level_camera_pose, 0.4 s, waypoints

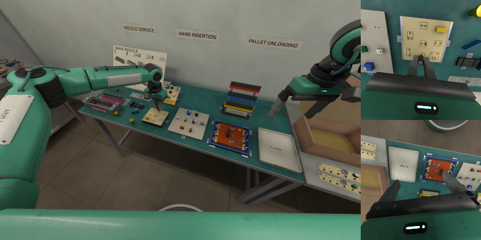R 356 295 291, 0 100 0, -100 0 1, 110. L -127 499 549, 0 100 -1, -91 0 42, 16. Camera 565, 0 74 67, 100 0 0
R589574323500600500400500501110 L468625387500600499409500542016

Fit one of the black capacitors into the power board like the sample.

L468627388500600500406500535010
